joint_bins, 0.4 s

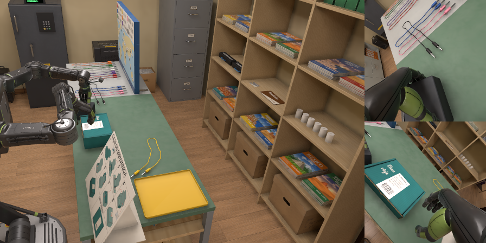R joints 93 19 -81 111 64 -91 77, 435 27 1042, -8 -3 -100, 97 24 -8, 46, tips 15 16 124, 21 77 125, 4 77 125, -12 78 122, -28 80 110. L joints 80 61 -84 87 67 -96 112, 498 422 923, -3 -29 -96, -6 -95 29, 96, tips 15 13 123, 21 -98 126, 4 -103 125, -13 -105 122, -28 -103 103. Torso joints 427. Base. Camera 377 -1385 1899, 34 78 -52, 93 -36 7

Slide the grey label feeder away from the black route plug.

145 150 149 108 161 113 98 91 128 134 127 128 124 128 128 126 128 128 127 128 128 126 128 142 140 136 133 128 116 104 253 128 128 128 128 123 127 128 126 128 129 125 127 128 126 127 128 128 128 128
